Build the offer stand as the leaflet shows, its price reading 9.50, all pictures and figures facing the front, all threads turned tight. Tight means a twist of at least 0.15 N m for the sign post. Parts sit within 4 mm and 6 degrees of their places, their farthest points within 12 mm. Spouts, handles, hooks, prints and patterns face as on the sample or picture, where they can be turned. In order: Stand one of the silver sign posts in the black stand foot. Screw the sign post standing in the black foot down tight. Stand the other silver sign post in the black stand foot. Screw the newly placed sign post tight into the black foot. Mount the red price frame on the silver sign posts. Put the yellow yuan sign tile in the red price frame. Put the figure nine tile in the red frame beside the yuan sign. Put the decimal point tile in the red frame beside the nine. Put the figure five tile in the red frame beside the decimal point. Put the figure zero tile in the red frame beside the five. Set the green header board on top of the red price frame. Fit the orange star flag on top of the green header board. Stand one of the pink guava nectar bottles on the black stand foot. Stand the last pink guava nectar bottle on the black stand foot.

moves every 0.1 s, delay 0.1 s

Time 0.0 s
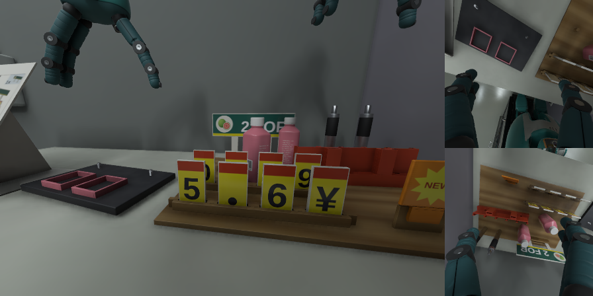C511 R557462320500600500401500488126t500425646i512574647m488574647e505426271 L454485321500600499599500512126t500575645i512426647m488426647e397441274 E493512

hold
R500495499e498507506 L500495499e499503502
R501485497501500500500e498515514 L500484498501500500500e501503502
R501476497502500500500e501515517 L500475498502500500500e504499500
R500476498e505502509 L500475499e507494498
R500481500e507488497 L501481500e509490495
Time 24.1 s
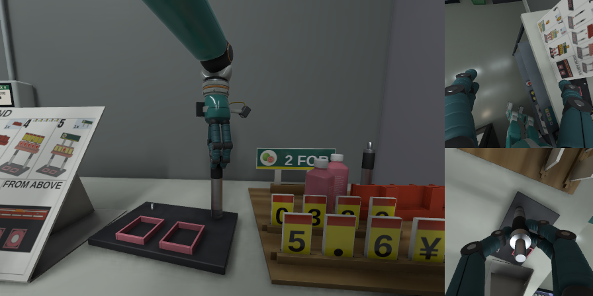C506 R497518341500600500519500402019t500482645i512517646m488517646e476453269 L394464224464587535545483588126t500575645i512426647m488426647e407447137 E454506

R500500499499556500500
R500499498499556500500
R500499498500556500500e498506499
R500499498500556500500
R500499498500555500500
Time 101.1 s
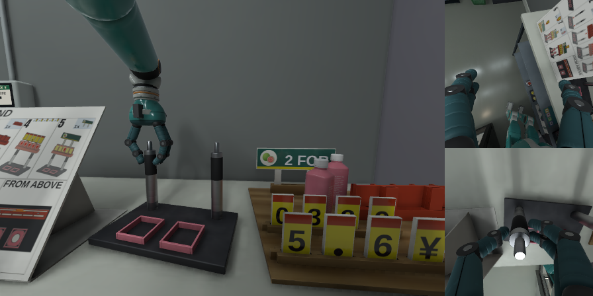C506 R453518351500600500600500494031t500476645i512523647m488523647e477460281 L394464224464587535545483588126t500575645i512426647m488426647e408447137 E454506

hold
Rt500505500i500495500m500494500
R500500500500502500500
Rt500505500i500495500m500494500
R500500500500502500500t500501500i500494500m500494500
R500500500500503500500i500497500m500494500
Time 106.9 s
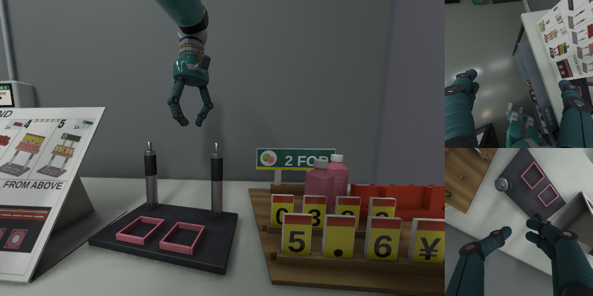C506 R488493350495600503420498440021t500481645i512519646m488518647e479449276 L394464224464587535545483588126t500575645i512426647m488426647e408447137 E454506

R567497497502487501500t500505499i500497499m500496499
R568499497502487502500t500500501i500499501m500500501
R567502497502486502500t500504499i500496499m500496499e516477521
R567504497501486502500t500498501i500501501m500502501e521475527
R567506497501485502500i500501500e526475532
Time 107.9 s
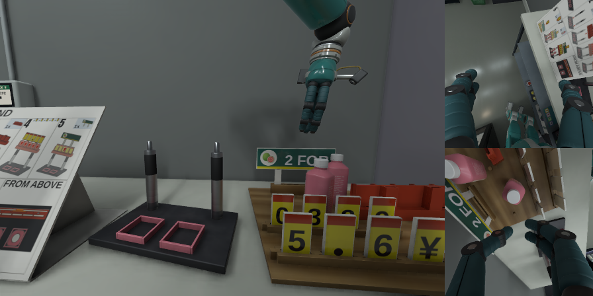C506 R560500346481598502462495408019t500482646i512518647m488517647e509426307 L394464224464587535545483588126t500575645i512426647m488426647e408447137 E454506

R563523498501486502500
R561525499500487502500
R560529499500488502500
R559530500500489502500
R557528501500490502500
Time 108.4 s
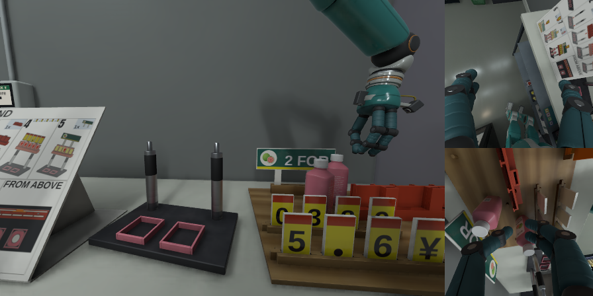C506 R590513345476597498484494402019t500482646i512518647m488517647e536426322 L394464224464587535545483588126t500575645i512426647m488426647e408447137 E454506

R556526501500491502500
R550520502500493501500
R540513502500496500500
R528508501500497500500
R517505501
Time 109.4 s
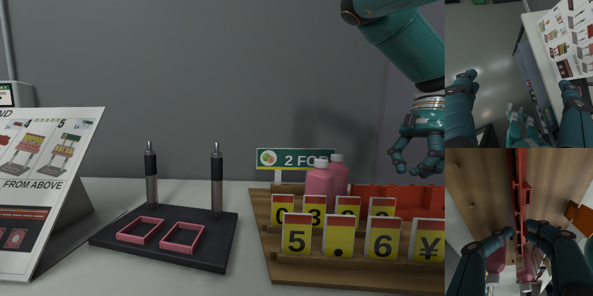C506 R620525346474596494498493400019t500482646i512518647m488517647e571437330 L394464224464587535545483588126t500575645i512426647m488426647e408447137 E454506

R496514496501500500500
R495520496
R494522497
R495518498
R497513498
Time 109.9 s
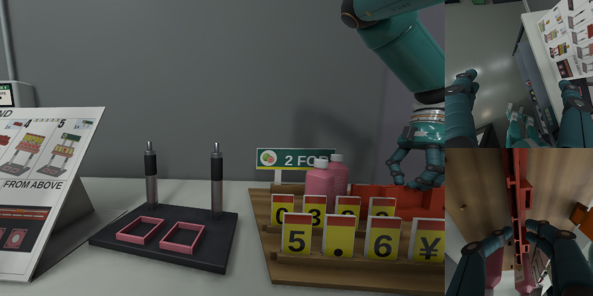C506 R617534344474596494498494400019t500482646i512518647m488517647e572439331 L394464224464587535545483588126t500575645i512426647m488426647e408447137 E454506

hold
R500501500
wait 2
Rt500505500i500495500m500495500
hold
Rt500505500m500495500
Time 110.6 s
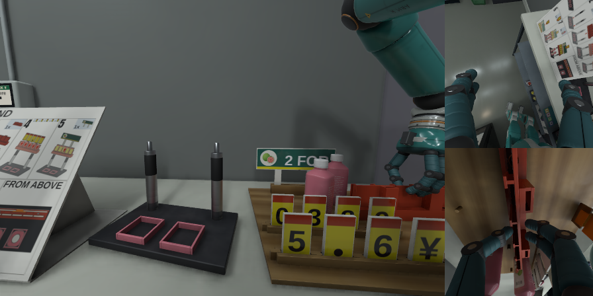C506 R617536344474596494498494400018t500482646i512517647m488517647e572439331 L394464224464587535545483588126t500575645i512426647m488426647e408447137 E454506

Rt500505500i500495500m500494500
Rt500505500i500495500m500495500
Rt500505500i500495500m500495500
Rt500505500i500495500m500494500
Rt500501500i500495500m500499500
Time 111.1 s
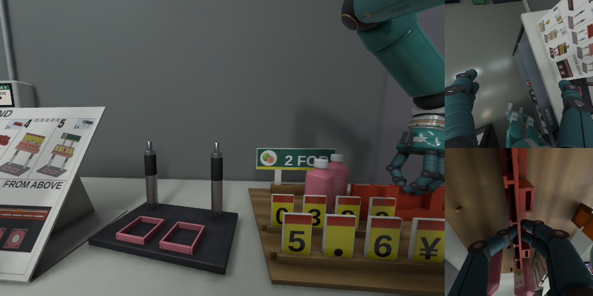C506 R617536344474596495498494400002t500490646i512509647m488509647e572439331 L394464224464587535545483588126t500575645i512426647m488426647e408447137 E454506

Rt500505497i500496498m500495497
Rt500515492i500489495m500488494
Rt500524486i500483491m500481490
Rt500526485i500481490m500480490
R500500500
Rt500524486m500480490
Ri500481490
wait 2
R500491500
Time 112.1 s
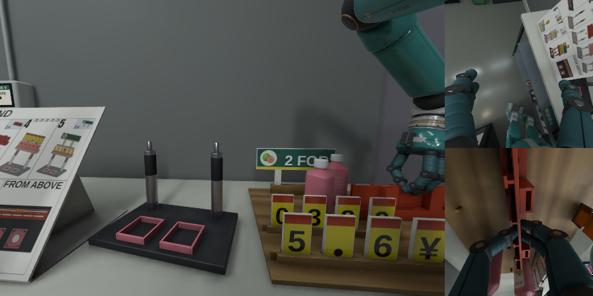C506 R617536344474596494498494400000t500493645i512508646m488508647e572439331 L394464224464587535545483588126t500575645i512426647m488426647e408447137 E454506

R500481500
R499472500500499500500
R498466499500497500500
R493456498500491500500
R485449497500484500500
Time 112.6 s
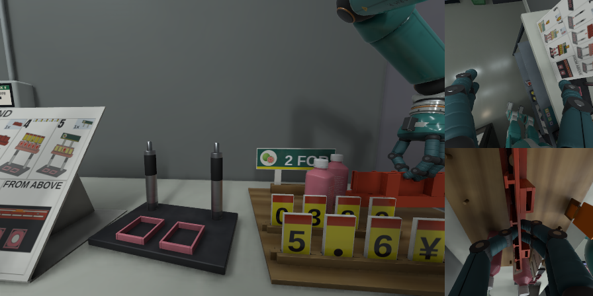C506 R617525344474596494500494400000t500493645i512508646m488508647e568435330 L394464224464587535545483588126t500575645i512426647m488426647e408447137 E454506

R473446496500478500500
R462449495499474500500
R454455495499470500500
R450462495499469500500
R447469496499468500500
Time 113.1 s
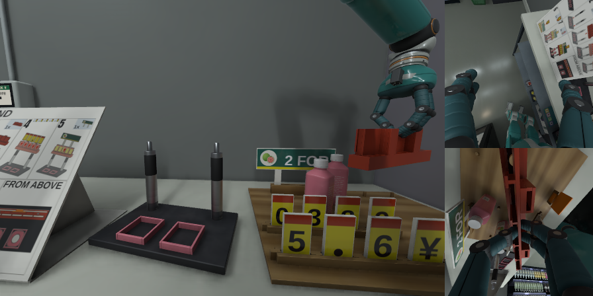C506 R601498341480597484541494409000t500493645i512508646m488508647e547422322 L394464224464587535545483588126t500575645i512426647m488426647e408447137 E454506

R448474497499468501500
R448477498500467501500
R449481498500467500500
R449484498499467500500
R450486498499468501500
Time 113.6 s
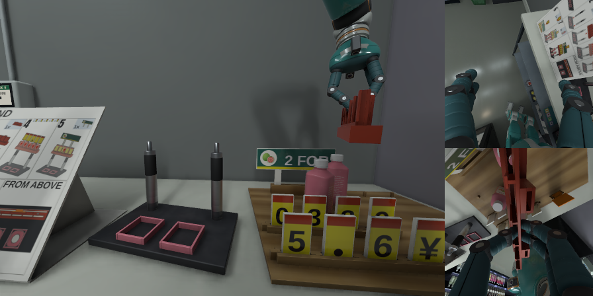C506 R573484339493597475587493450000t500493645i512508646m488508647e523414304 L394464224464587535545483588126t500575645i512426647m488426647e407447137 E454506

R448488499500468501500
R447489498500467501500
R447491498500467500500e470507469
R447492498500468500500e470512473
R445495499500468500500e470516474
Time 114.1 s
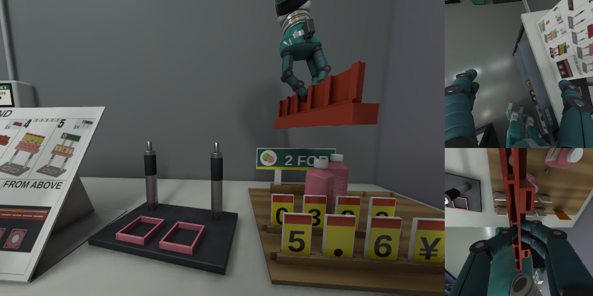C506 R545478338509597476599493510000t500493645i512508646m488508647e507413286 L394464224464587535545483588126t500575645i512426647m488426647e408447137 E454506

R444496498499467501500e476514475
R444497498499467501500e478515475
R443499498500468501500e479517477
R439500498500469501500e483515480
R437504497499470500500e487513485
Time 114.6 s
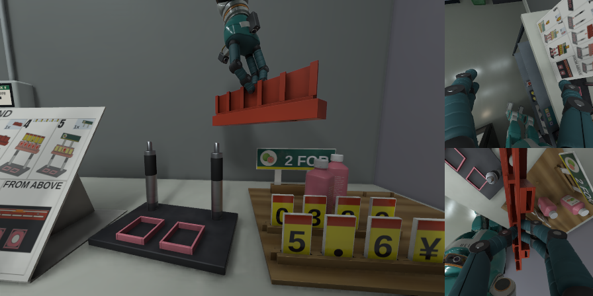C506 R515476338522596486574493567000t500493645i512507646m488508647e493423272 L394464224464586535545483588126t500575645i512426647m488426647e408447136 E454506

R437506497500472501500e487514488
R439507497500474501500e485521492 Le499502500
R448508497500479501500
R459507498500485501500
R472507499500491500500
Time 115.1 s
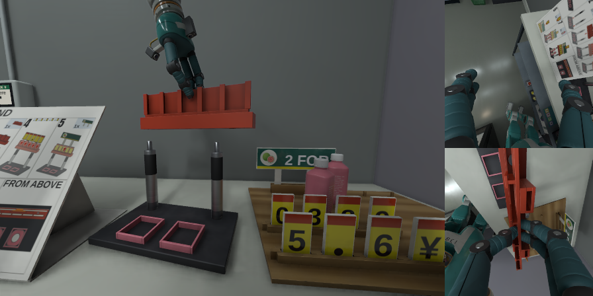C506 R480480337527596499530493595000t500493645i512508646m488508647e485433267 L394464224464586535545483588126t500575645i512426647m488426647e407447137 E454506

R483504499500495500500
R492501499500498501500
R498500500500499501500
Rt500523486i500480489
hold
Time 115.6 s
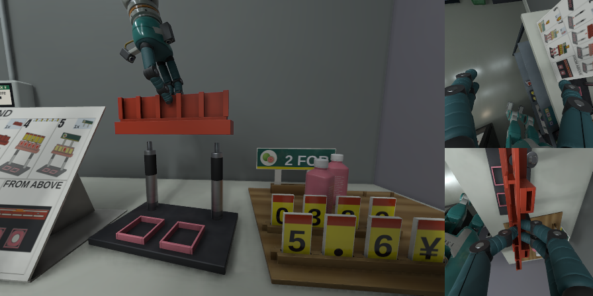C506 R473482336527596500523493597000t500493645i512508646m488508647e484434267 L394464224464587535545483588126t500575645i512426647m488426647e407447137 E454506

R500499501
R501499506
R503501513501500500500
R505503519503500500500
R505504520503500499500
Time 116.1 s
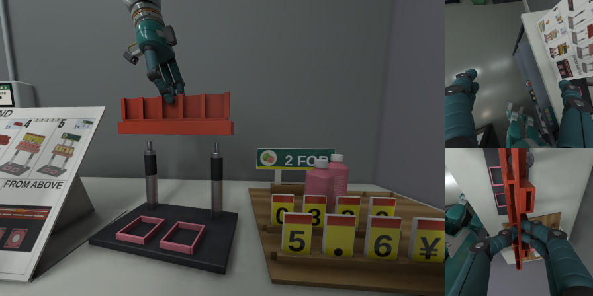C506 R474482339527596501523493597000t500492645i512507646m488508647e484434270 L394464224464587535545483588126t500575645i512426647m488426647e407447137 E454506

R504506513
R502507505501500500500
R500504501
R500501500
hold
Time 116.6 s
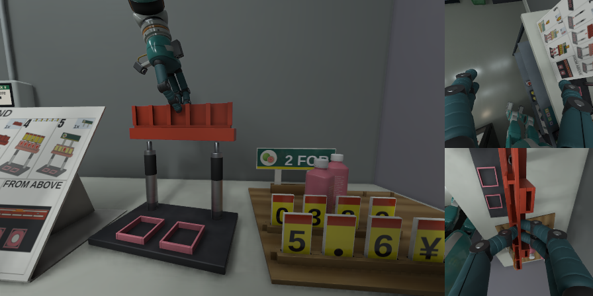C506 R475486345527596504523490597000t500492645i512507646m488508647e484436273 L394464224464587535545483588126t500575645i512426647m488426647e407447137 E454506

hold
R500501500
R499503499
R499504499
R500504500
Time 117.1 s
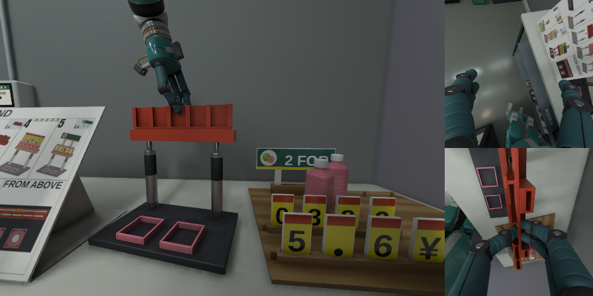C506 R475487345527596504523490597000t500492645i512507646m488508647e483436273 L394464224464587535545483588126t500575645i512426647m488426647e407447137 E454506

R500504500
R500505500
R501505500
R501505500
R500505499
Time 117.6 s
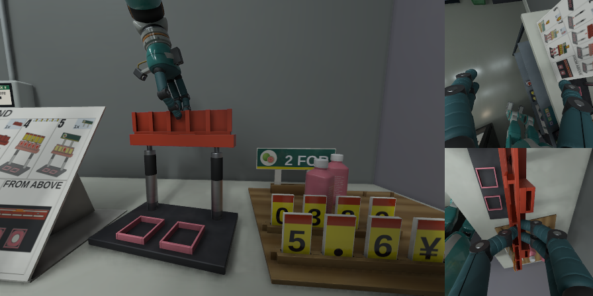C506 R475489345527596504522490597000t500492645i512507646m488508647e483438273 L394464224464587535545483588126t500575645i512426647m488426647e407447137 E454506

R500505499
R500505500
R500505500
R500506500
R501505500
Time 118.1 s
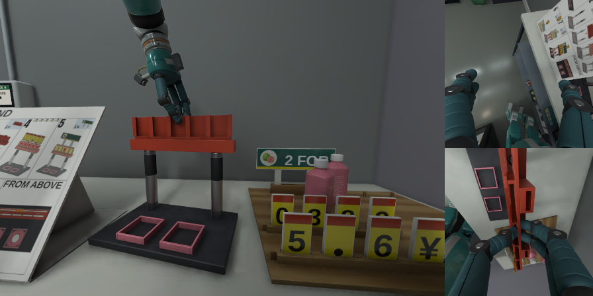C506 R475493345527596504523490597000t500493645i512507646m488508647e482439272 L394464224464587535545483588126t500575645i512426647m488426647e407447137 E454506

R500499500
hold
hold
R500499499
hold
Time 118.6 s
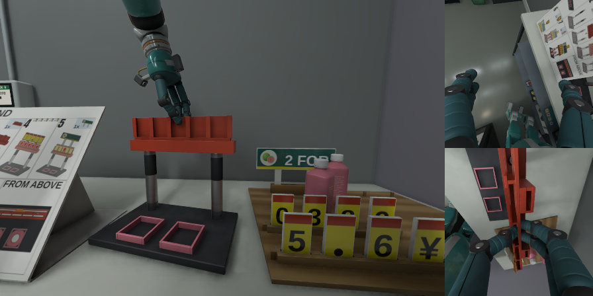C506 R475493346527596504523490597000t500493645i512507646m488508647e482439273 L394464224464587535545483588126t500575645i512426647m488426647e407447137 E454506

hold
Rt500516492i500485493m500485493
Rt500505498i500496498m500495498
Rt500499500i500501500m500501500
Rt500498500i500502500m500502500
Rt500497500i500503500m500503500
R500498500t500496500i500504500m500504500
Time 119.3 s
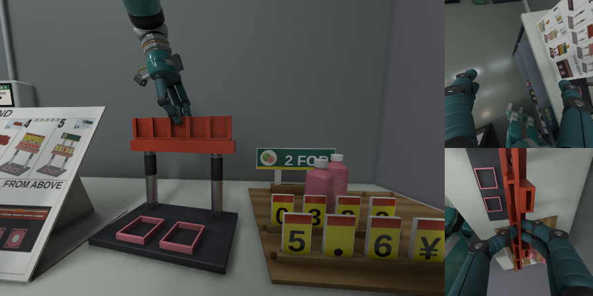C506 R475493345527596504523490597003t500490645i512510647m488510647e482439273 L394464224464587535545483588126t500575645i512426647m488426647e407447137 E454506

R498491499t500493500i500507500m500507500
R495483499i500505500m500505500
R495482500
R496486500t500498500
R498492500
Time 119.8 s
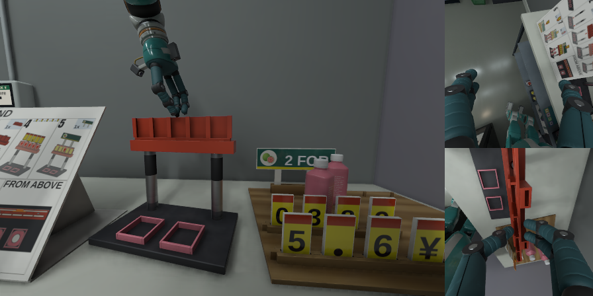C506 R473486345527596504523490597016t500483645i512516647m488516647e483437273 L394464224464587535545483588126t500575645i512426647m488426647e407447137 E454506

hold
hold
hold
R509497501499503500500t500499500i500501500m500501500
R521493502499507501500
R538489504500513501500
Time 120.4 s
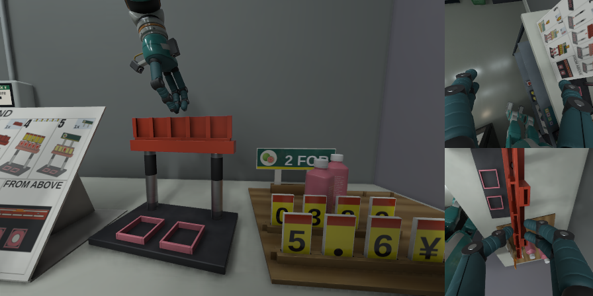C506 R476484345527596502526491596017t500482645i512516647m488516647e484435274 L394464224464587535545483588126t500575645i512426647m488426647e407447137 E454506

R552487506501519502500i500501500
R561487506501526502500
R563489505500531502500
R560493505501533503500
R557496504502533503500
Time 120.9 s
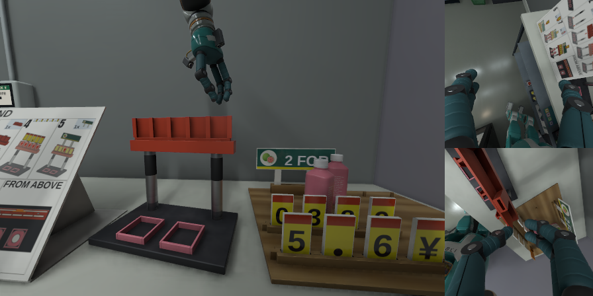C506 R505478348521597492566492575018t500482645i512517647m488517647e490427279 L394464224464587535545483588126t500575645i512426647m488426647e407447137 E454506

R555499503502533502500
R553501502502532502500
R553503502502533501500
R553505501503533501500
R551508500503533501500
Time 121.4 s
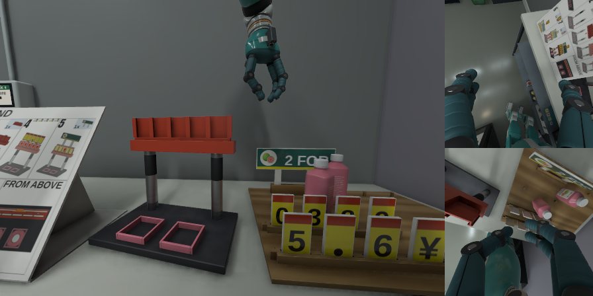C506 R532478348510599486596494528019t500482645i512517647m488517647e496425288 L394464224464587535545483588126t500575645i512426647m488426647e407447137 E454506

R548510500503532501500
R548513499503532500500
R549515498504533499500
R546516498504530499500
R539515498503526499500
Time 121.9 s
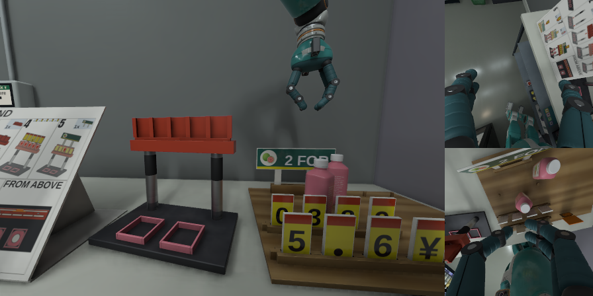C506 R561485348500600490592496460019t500482645i512517647m488517647e507426305 L394464224464587535545483588126t500575645i512426647m488426647e407447137 E454506

R528512498502519499500
R517508499501512499500
R507503500
R502501500
R499500500500500500500
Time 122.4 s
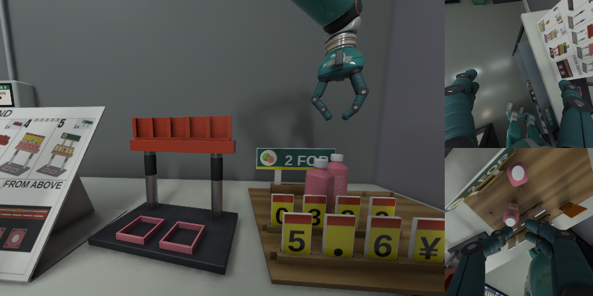C506 R572490347498600493579497438019t500482645i512517647m488517647e511428311 L394464224464587535545483588126t500575645i512426647m488426647e407447137 E454506

hold
hold
R500500500 B502503497
B505508491
B508514485
B512520479
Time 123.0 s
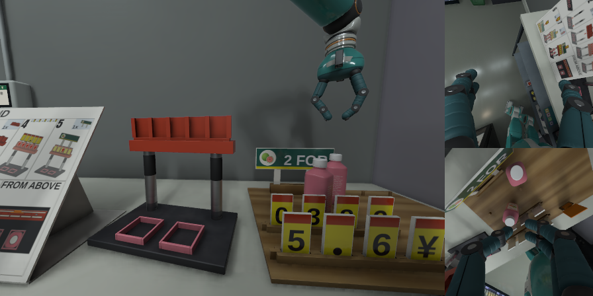C506 R572490347498600493578497438019t500482645i512517647m488517647e510428310 L394464224464586535545483588126t500575645i512426647m488426647e405447137 E454506

B515524475
B517528470
B519531467
B521533464
B522534463
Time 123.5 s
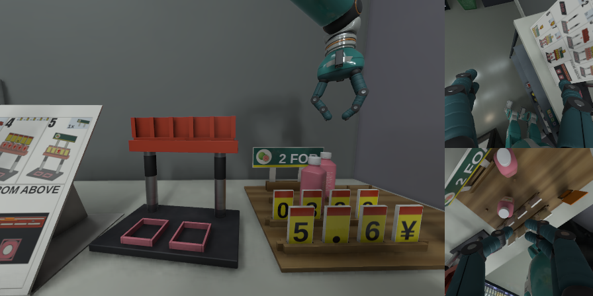C506 R572490347498600493578497438019t500482645i512517647m488517647e511428311 L394464224464587535545483588126t500575645i512426647m488426647e407447137 E454506

B521534463
B521534463
B520532465
B519530468
B516527471
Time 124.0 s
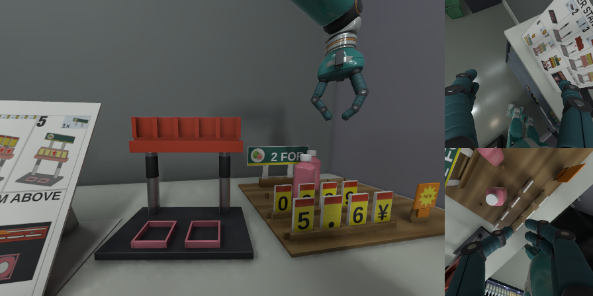C506 R572490347498600493578497438019t500482645i512517647m488517647e510428310 L394464224464587535545483588126t500575645i512426647m488426647e405447138 E454506

B513522476
B510517482
B508512487
B504506493
hold
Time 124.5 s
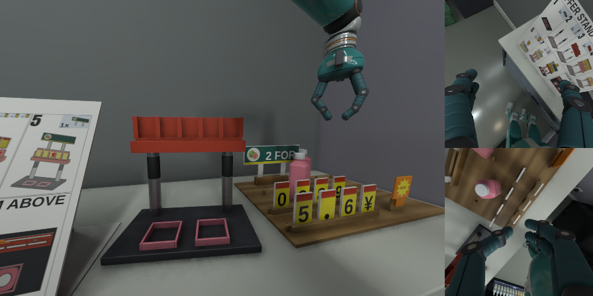C506 R572490347498600493578497438019t500482645i512517647m488517647e511428311 L394464224464587535545483588126t500575645i512426647m488426647e407447137 E454506

hold
hold
hold
hold
hold
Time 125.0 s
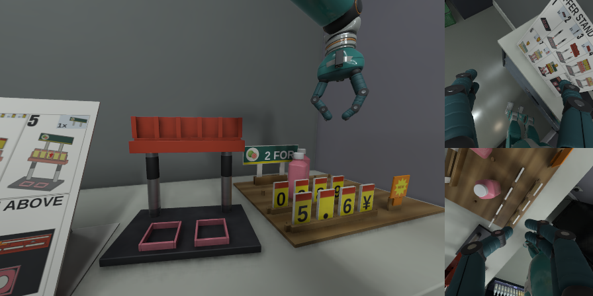C506 R572490347498600493578497438019t500482645i512517647m488517647e511428311 L394464224464587535545483588126t500575645i512426647m488426647e407447137 E454506

hold
hold
R505508499500503500500
R511518499501507500500
R520531499502515499500
